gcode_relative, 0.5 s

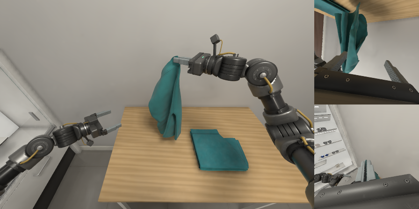R 651 -84 569, 57 82 -8, 82 -57 0, 4. L 561 227 297, 63 -75 -17, 77 64 0, 110. Base. Head 0 42. Camera 134 0 778, 74 0 -67, 0 -100 0

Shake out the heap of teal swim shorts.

T1 G91 G1 X0.0 Y0.0 Z0.0 A0.0 B0.0 C0.0 S0.0
